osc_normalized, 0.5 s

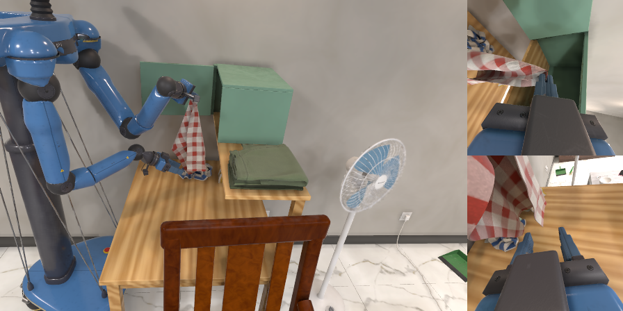R 503 60 171, 83 25 -50, 29 -96 0, 54. L 562 102 533, 46 81 -37, 47 13 87, 3. Base. Camera 570 -1182 932, 14 87 -47, 99 -10 10

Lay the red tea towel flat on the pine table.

[0.225, 0.091, -0.082, 0.002, -0.037, -0.045, 0.02, 0.000, 0.000, 0.000, 0.000, 0.000, 0.000, 0.88, 0.000, 0.000, 0.000]
